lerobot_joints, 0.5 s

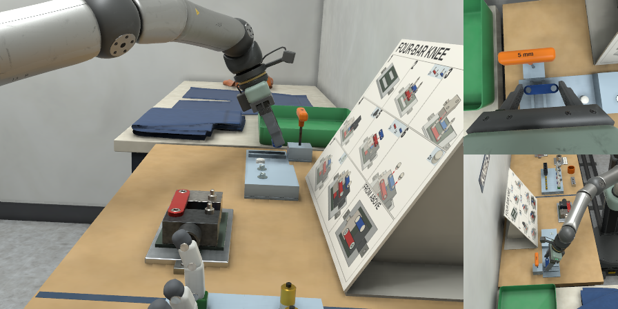R joints 49 71 42 36 -64 72 -110, 617 -535 53, 0 -44 -90, -100 0 0, 73. Torso joints 405. Camera -444 -470 282, 97 3 -25, 4 -100 4
{"j1.pos": 48.8, "j2.pos": 70.5, "j3.pos": 42.0, "j4.pos": 35.8, "j5.pos": -64.2, "j6.pos": 71.6, "j7.pos": -110.0, "grip.pos": 66, "t1.pos": 405.1}

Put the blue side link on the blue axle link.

{"j1.pos": 65.4, "j2.pos": 54.2, "j3.pos": 45.7, "j4.pos": 72.7, "j5.pos": -66.4, "j6.pos": 62.7, "j7.pos": -96.6, "grip.pos": 63, "t1.pos": 404.5}
